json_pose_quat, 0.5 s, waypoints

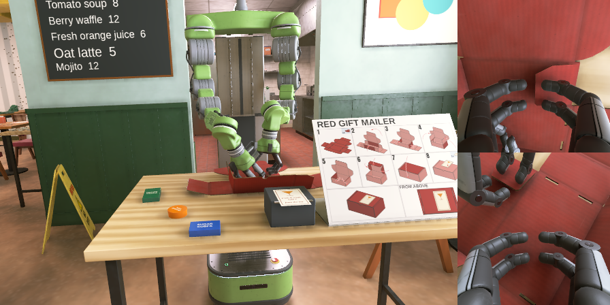R 452 -22 11, -27 41 -87, 83 56 1, 14, tips 18 -15 131, 18 15 131, -18 15 130, -18 -15 130. L 351 38 17, -5 -14 -99, 0 99 -14, 20, tips 18 18 131, 18 -18 130, -18 -18 130, -18 21 132. Base. Camera 1500 -174 368, -97 6 -22, 7 100 -4
{"right": {"position": [0.452, -0.022, 0.011], "rotation": [0.221, -0.452, -0.856, -0.121], "gripper": 0.014, "thumb": [0.018, -0.015, 0.131], "index": [0.018, 0.015, 0.131], "middle": [-0.018, 0.015, 0.130], "ring": [-0.018, -0.015, 0.130]}, "left": {"position": [0.351, 0.038, 0.017], "rotation": [0.024, -0.002, -0.997, 0.069], "gripper": 0.020, "thumb": [0.018, 0.018, 0.131], "index": [0.018, -0.018, 0.130], "middle": [-0.018, -0.018, 0.130], "ring": [-0.018, 0.021, 0.132]}, "base": [0.000, 0.000, 0.000]}

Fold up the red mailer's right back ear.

{"right": {"position": [0.449, -0.022, 0.004], "rotation": [0.229, -0.451, -0.854, -0.120], "middle": [-0.018, 0.025, 0.135], "ring": [-0.018, -0.023, 0.135]}, "left": {"position": [0.370, 0.097, 0.044], "rotation": [0.001, 0.000, -0.995, 0.101], "gripper": 0.000, "thumb": [0.018, 0.009, 0.127], "index": [0.018, -0.006, 0.125], "middle": [-0.018, -0.007, 0.125], "ring": [-0.018, 0.007, 0.125]}}
